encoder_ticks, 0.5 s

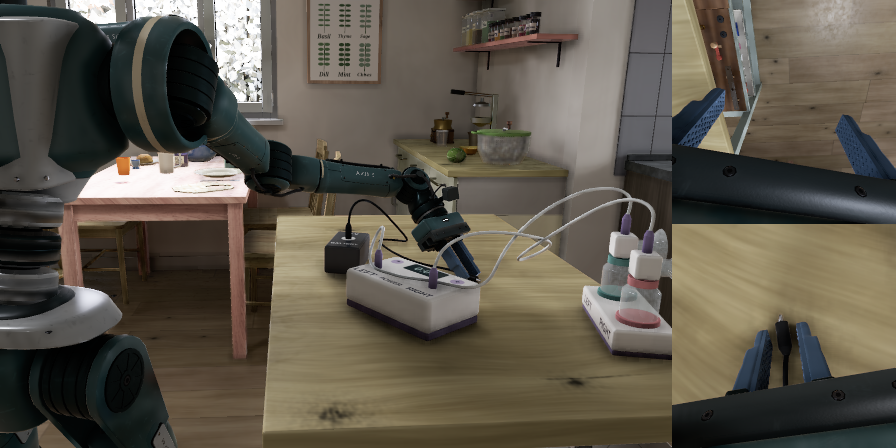R joints 61 3 83 59 -105 -66 -103, 387 -635 16, -42 -57 -71, -81 59 0, 26. L joints 102 6 -87 88 -78 95 -98, 413 -49 251, 0 0 -100, 0 100 0, 110. Torso joints 446. Base. Camera -712 -595 374, 95 19 -24, 20 -98 1
2741,2078,2993,2723,855,1295,873,26,3210,2121,1063,3045,1159,3131,935,110,446,0,0,2048

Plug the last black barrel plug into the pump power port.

2741,2078,2993,2724,855,1295,872,0,3210,2120,1063,3043,1159,3131,934,110,446,0,0,2048
